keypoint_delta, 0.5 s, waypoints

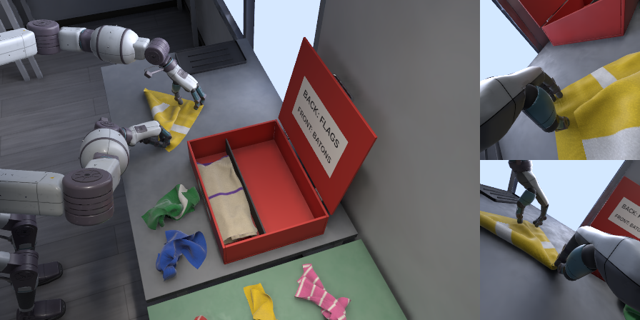R -310 1224 1066, 27 94 22, 86 -34 39, 0, tips 17 57 150, 29 65 154, 6 66 153. L -220 1233 1298, 1 100 -1, -95 1 31, 53, tips 21 -22 153, 30 -95 155, 6 -95 155. Base. Camera 1254, 0 78 63, 100 0 0

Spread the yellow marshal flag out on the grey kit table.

R501501500500499500500499500t508520491i500482491m501492497 L498502500520500495479501508t501484497i500513497m500507498 B500500500
